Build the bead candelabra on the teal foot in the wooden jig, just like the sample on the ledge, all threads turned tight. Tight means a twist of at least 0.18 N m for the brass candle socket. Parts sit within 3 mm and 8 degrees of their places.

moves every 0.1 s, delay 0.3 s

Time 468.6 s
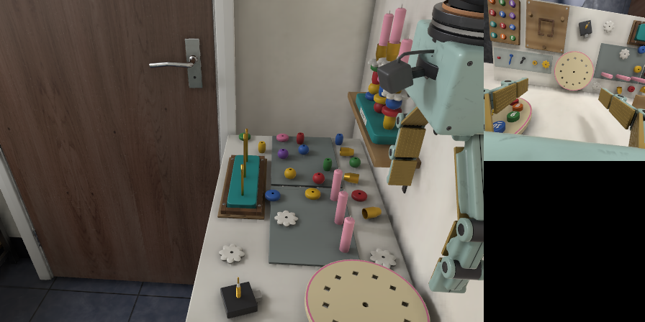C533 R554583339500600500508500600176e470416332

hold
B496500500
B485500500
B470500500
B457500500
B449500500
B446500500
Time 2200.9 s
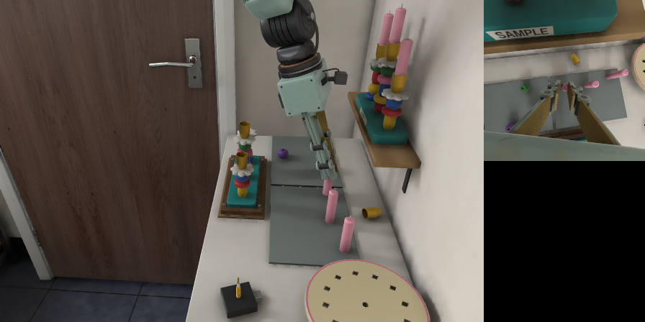C533 R549624436532594489467500406018e452461400

R500506501
R500503500
hold
hold
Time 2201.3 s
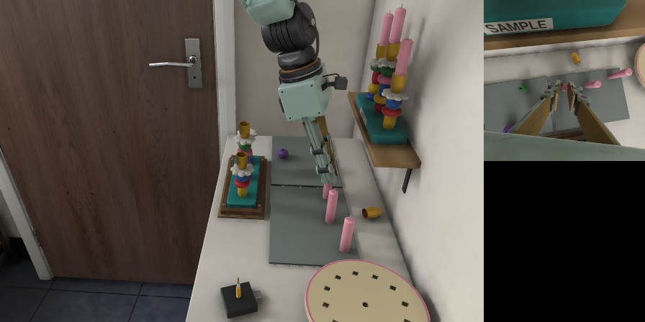C533 R550628436532594488467500406018e453464401

R500500500500500500511
R500500500
hold
hold
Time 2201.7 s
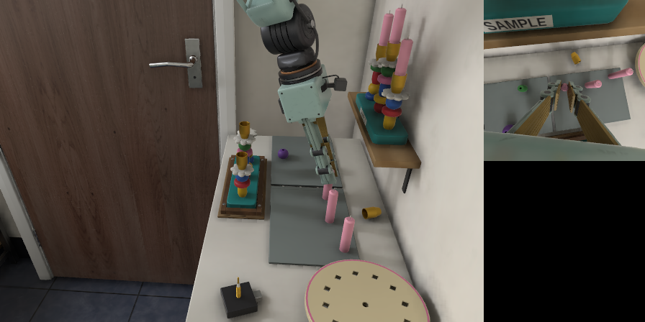C533 R550628436532594489467500406018e453464401

hold
hold
hold
hold
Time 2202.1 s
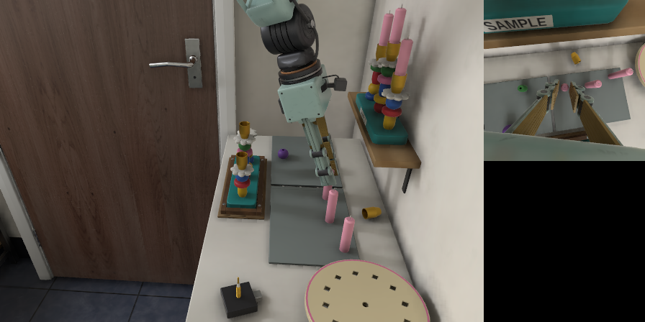C533 R550628436532594489467500406030e453464401

hold
R500483500
R500468500500500500506
R499466500
R500480500
R500493500
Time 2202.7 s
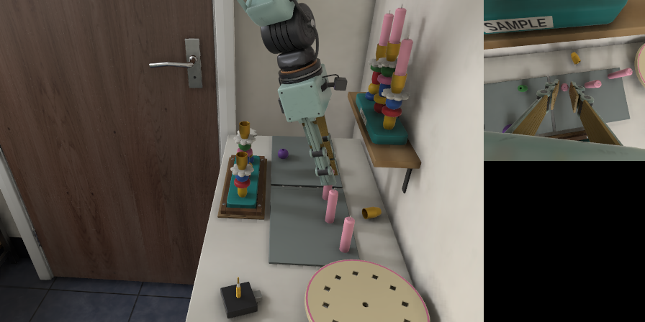C533 R550624436532594489467500406030e451460400

hold
hold
hold
hold
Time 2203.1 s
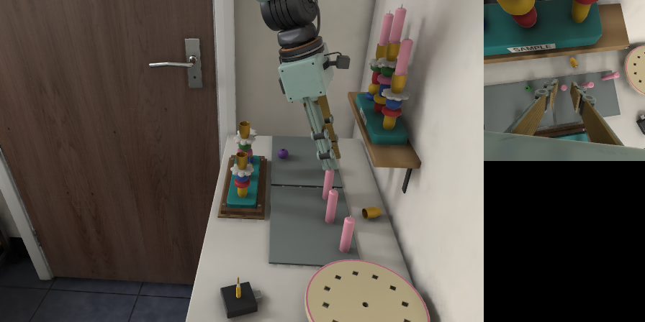C533 R549616436532594489467500406036e449456399

hold
R500515500
R500530500
R501533500
R500522499
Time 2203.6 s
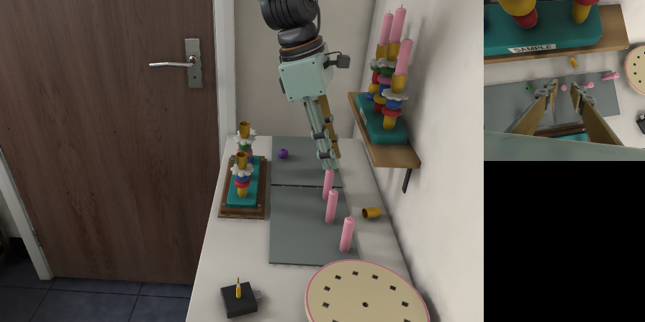C533 R549616436532594489467500406036e450458399

R500509500
R500504500
hold
R500500500500500500478
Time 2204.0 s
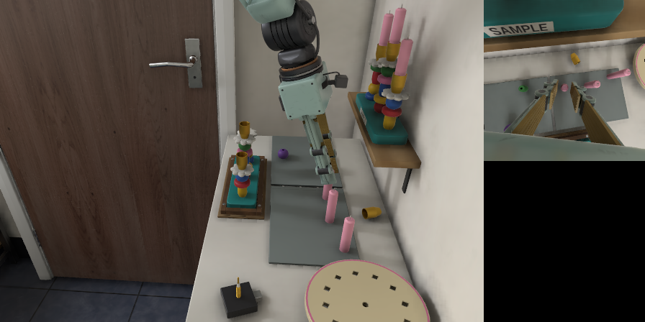C533 R550627436532594488467500406036e453464401

hold
hold
hold
hold
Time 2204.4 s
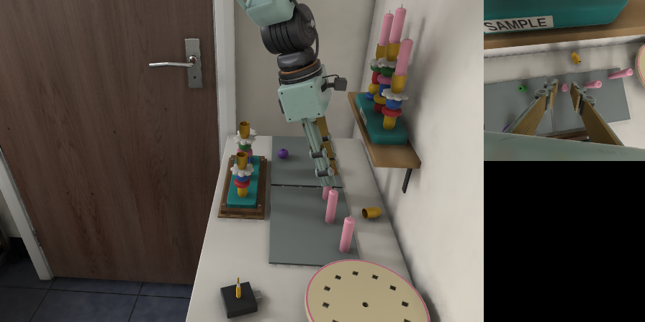C533 R550628436532594488467500406029e453464401

hold
R500500500500500500493
R500500500500500500504
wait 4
R500491500
R500484500
R499490500
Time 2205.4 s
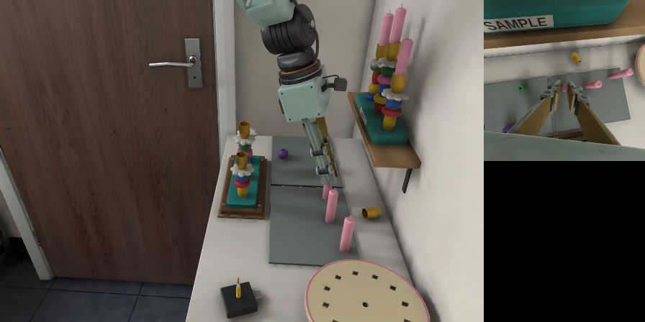C533 R550628436532594488467500406018e453464401

R500504500
R501512500
R500510500
R500506500
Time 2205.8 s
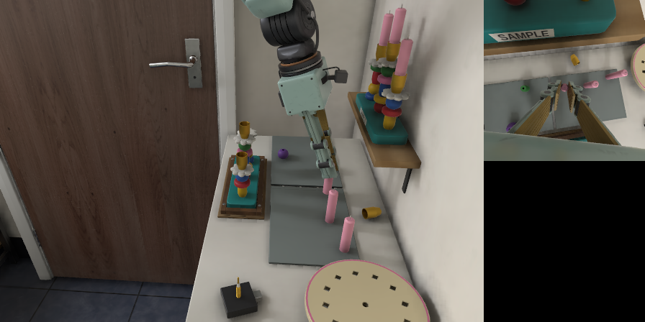C533 R549625436532594488467500406018e452462401

hold
hold
hold
R500501500500500500511
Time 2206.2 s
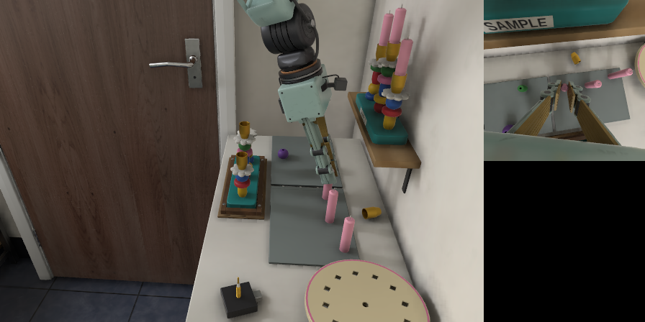C533 R550628436532594488467500406018e453464401

hold
hold
hold
hold
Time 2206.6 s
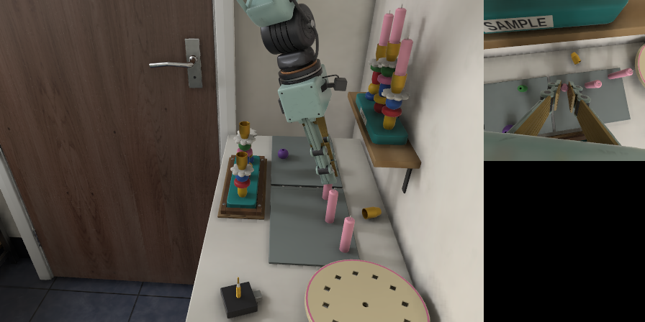C533 R550628436532594488467500406025e453464401

hold
hold
hold
R500483500
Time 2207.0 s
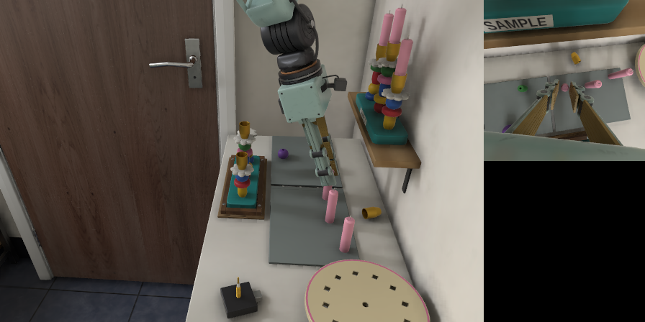C533 R550628436532594488467500406030e453464401

R500467500500500500506
R499466500
R500480500
R500493500
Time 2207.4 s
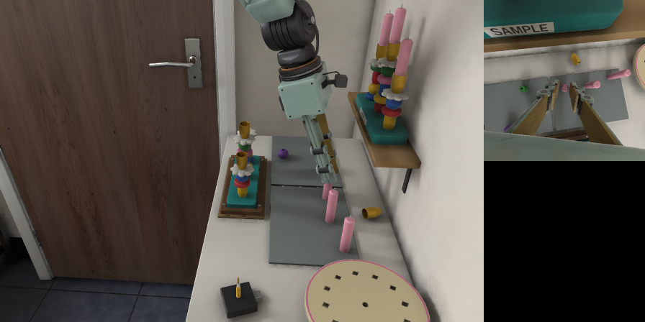C533 R550621436533594489467500406030e451460400

hold
hold
R500501500
hold
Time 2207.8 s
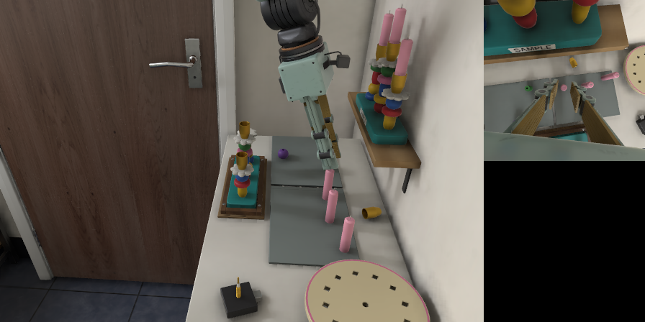C533 R549616436532594489467500406036e449456399

hold
R500515500
R500530500
R501533500
R500523500
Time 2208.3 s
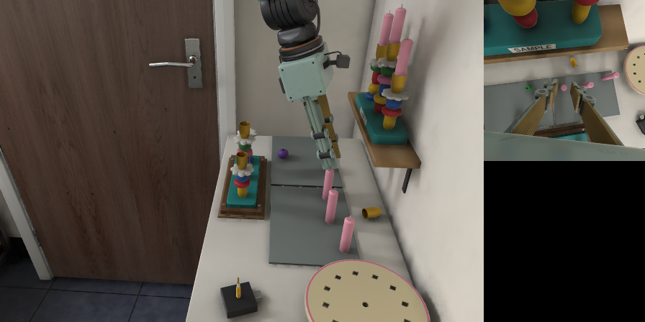C533 R549616436532594489467500406036e449458399

R500510500
hold
hold
R500499500501500500478
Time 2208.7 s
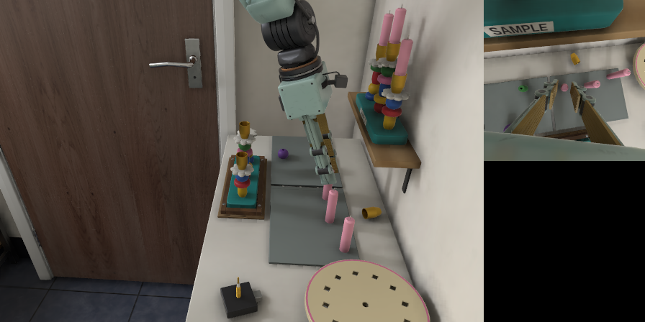C533 R550628436532594488467499406036e453464401

hold
hold
hold
hold
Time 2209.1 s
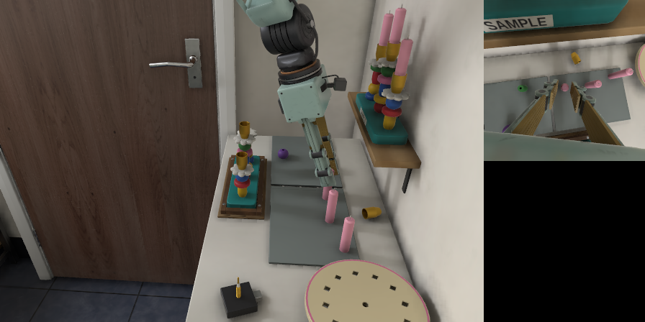C533 R550628436532594489467500406033e453464401

hold
R500500500500500500493
R500500500500500500504
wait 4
R500491500
R500484500
R499490500
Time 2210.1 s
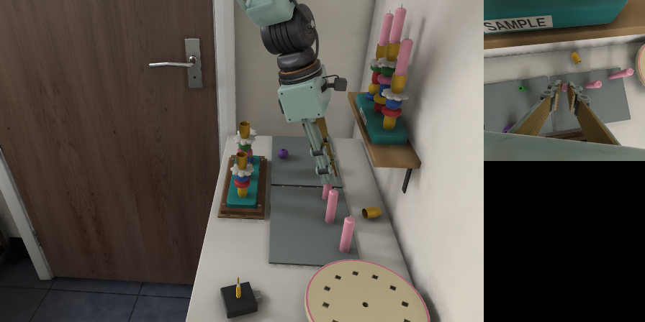C533 R550628436532594489467500406018e453464401

R500504500
R501512500
R500510500
R500506500
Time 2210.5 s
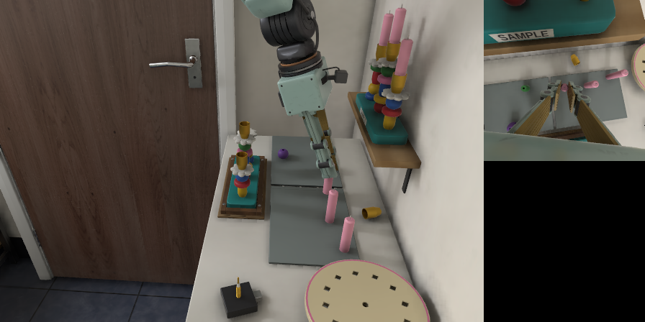C533 R549625436532594489467500406018e452462400

hold
hold
R500500500500500500511
hold
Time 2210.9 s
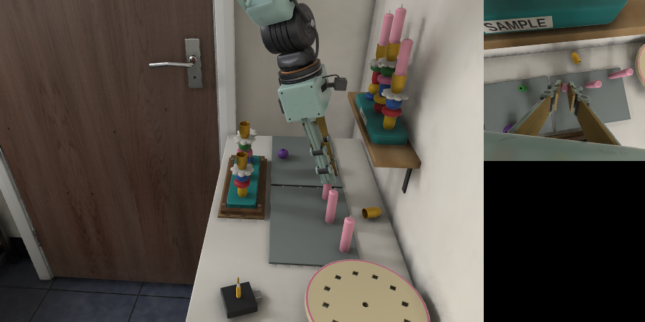C533 R550628436532594489467500406018e453464401

hold
hold
hold
hold
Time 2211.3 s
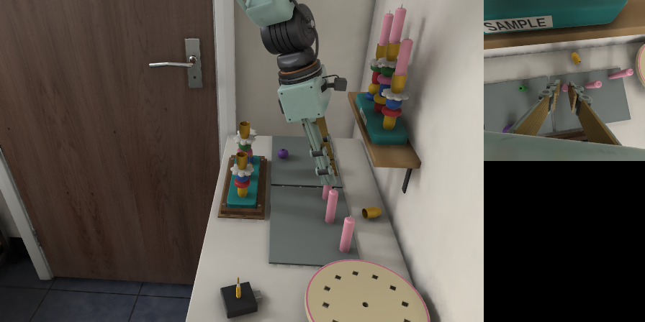C533 R550628436532594489467500406030e453464401

hold
hold
hold
R500483500
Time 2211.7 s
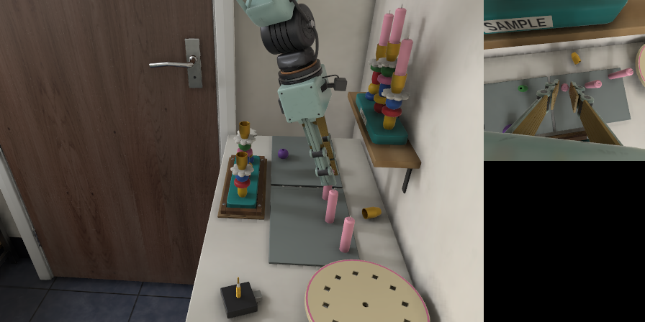C533 R550628436532594489467500406030e453464401

R499468500500500500506
R499467500
R500480501
R500493500
hold
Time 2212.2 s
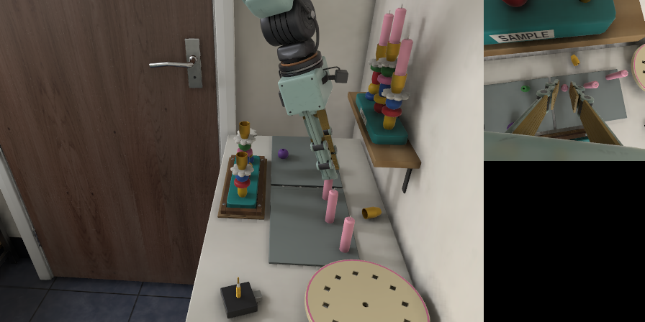C533 R549619436533594489467501406030e449457399

hold
hold
hold
hold
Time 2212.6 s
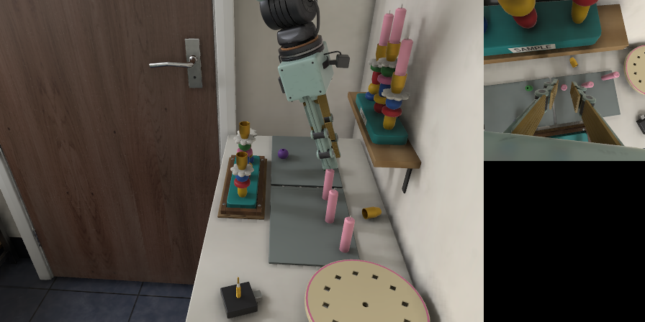C533 R549616436532594489467500406036e449456399

R500515500
R501530500
R501533500
R500522500
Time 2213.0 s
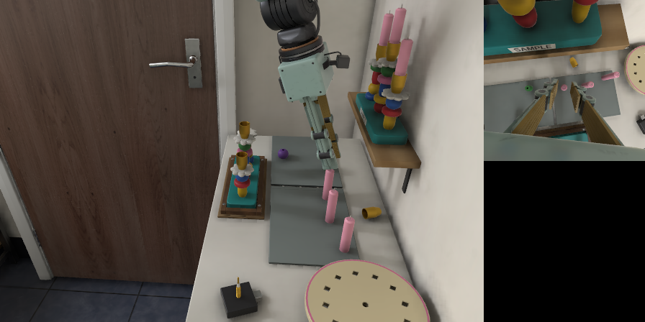C533 R549617436532594489467500406036e449457399

R500509500
hold
hold
R499500500500500500478
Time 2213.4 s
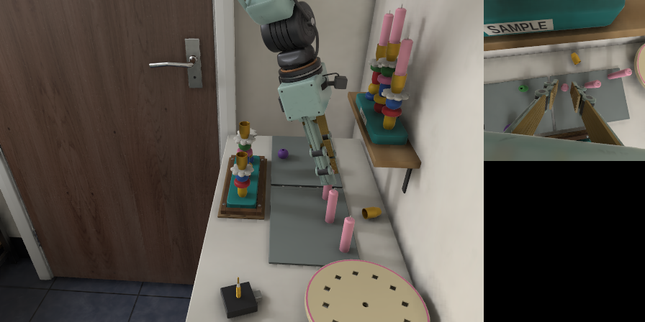C533 R550628436532594489467500406036e453464401

hold
hold
hold
hold
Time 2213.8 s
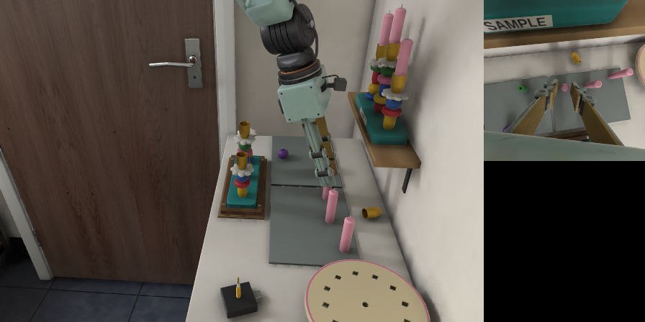C533 R549628436532594489467500406034e453464401

hold
hold
R500500500500500500493
R500500500500500500504
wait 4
R500491500
R500484500
R500490500
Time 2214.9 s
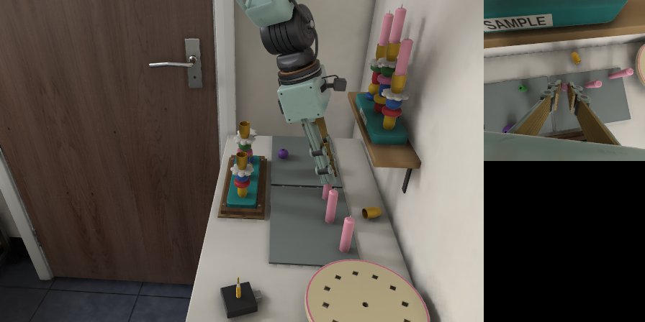C533 R549628436532594489467500406018e453464401

R500504500
R501511500
R500509501
R500506501
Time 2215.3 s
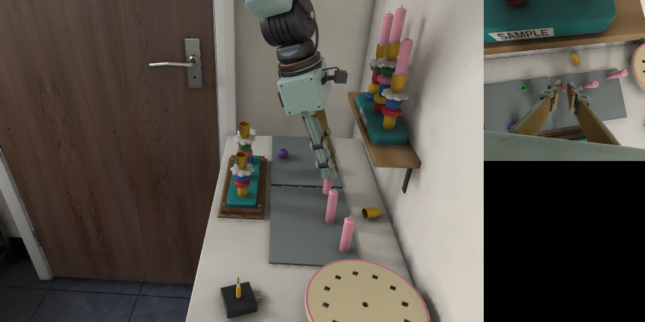C533 R549625436532594489467500406018e452462401

R500503500
hold
hold
R500501500500501500511
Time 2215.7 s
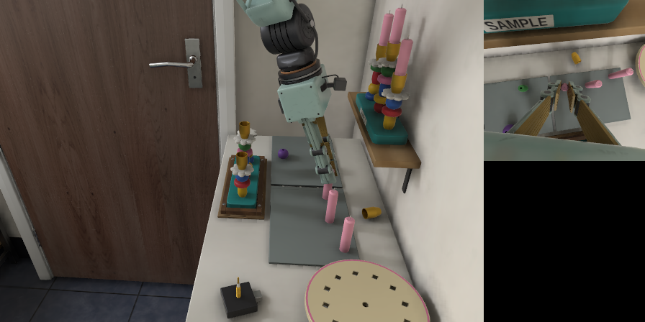C533 R549628436532594489467500406018e453464401

hold
R500500500
hold
hold
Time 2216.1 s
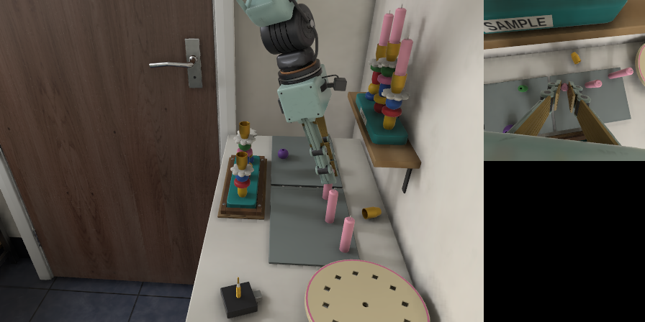C533 R549628436532594489466500406028e453464401

hold
hold
R500483500
R500468500500500500506
R499466500
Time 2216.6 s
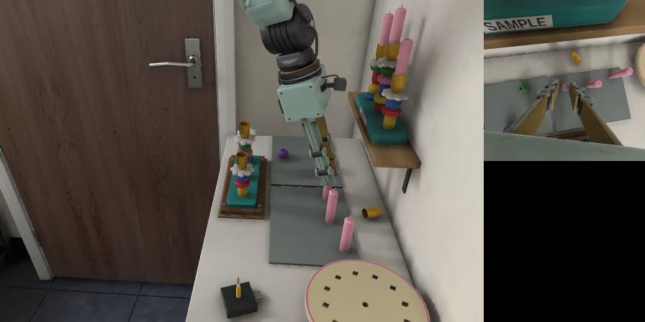C533 R549628436532594489466500406030e453464401

R500480500
R500493500
hold
R501500500
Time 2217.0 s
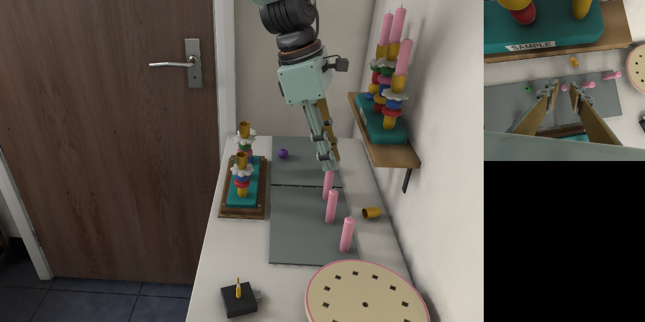C533 R549616436532594489466500406036e449457399

hold
hold
hold
R500516500
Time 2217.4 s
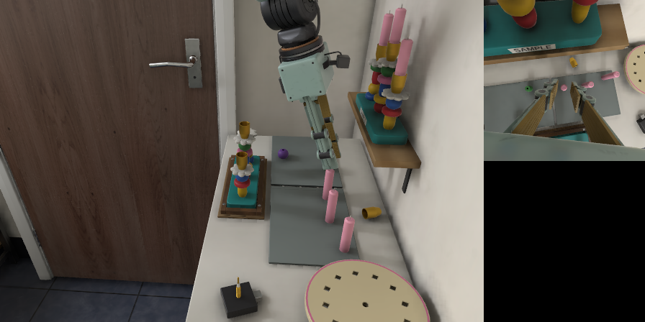C533 R549616436532594489466500406036e449456399

R500530500
R501533500
R500522500
R500510500
hold
